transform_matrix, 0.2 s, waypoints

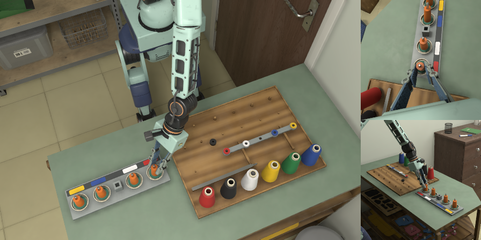R 525 -202 68, 17 -42 -89, -93 -37 0, 24. Base. Camera 993 -283 1221, -45 17 -87, 38 93 -2
matrix: 0.332 -0.928 0.168 0.525 -0.827 -0.372 -0.422 -0.202 0.454 0.001 -0.891 0.068; gripper: 0.024
base: 0.000 0.000 0.000

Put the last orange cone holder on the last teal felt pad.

matrix: 0.332 -0.928 0.167 0.525 -0.831 -0.372 -0.414 -0.202 0.447 -0.001 -0.895 0.068; gripper: 0.040
